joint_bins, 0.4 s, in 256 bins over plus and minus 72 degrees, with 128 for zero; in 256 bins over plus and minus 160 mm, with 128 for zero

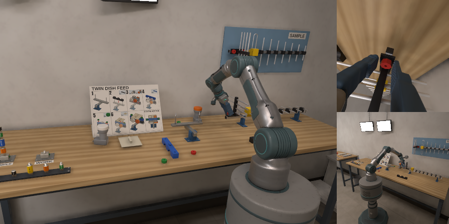R joints 31 47 72 -37 63 103, 548 -470 99, -24 -48 -84, 90 -44 0, 36. Torso joints 164. Base. Camera -312 943 631, 67 -67 -33, -69 -72 5

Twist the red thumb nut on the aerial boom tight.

130 114 154 119 95 102 103 128 128 128 128
